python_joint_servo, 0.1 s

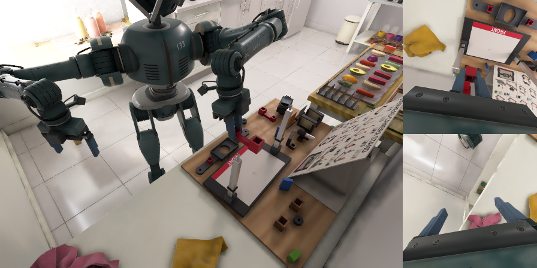R joints 119 82 -103 119 101 -102 67, 350 -371 1018, 1 0 -100, 50 87 0, 110. L joints 120 19 -106 83 104 -87 84, 526 83 1081, 24 11 -97, -40 92 0, 21. Torso joints 359. Base. Camera 912 -192 1544, -64 28 -71, 39 92 0
right.servo_j([2.072, 1.435, -1.791, 2.081, 1.759, -1.777, 1.176])
right.gripper.move(0.110)
left.servo_j([2.091, 0.333, -1.842, 1.457, 1.806, -1.524, 1.468])
left.gripper.move(0.021)
torso.move(0.359)
base.move(0.000, 0.000, 0.000)

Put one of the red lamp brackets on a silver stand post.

right.servo_j([2.072, 1.436, -1.792, 2.081, 1.759, -1.777, 1.175])
left.servo_j([2.089, 0.321, -1.839, 1.455, 1.807, -1.525, 1.478])
left.gripper.move(0.011)
